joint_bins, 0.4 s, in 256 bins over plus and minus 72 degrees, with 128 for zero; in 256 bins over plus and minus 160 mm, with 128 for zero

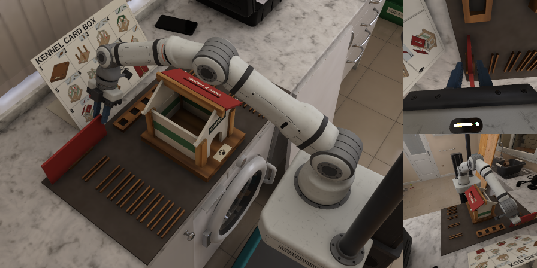R joints -5 59 58 29 62 85, 773 165 105, 3 44 -90, -100 7 0, 26. Torso joints 607. Base. Camera 25 716 1213, 32 -49 -81, -84 -54 0

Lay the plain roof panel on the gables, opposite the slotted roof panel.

128 131 129 128 125 125 60 128 128 128 128
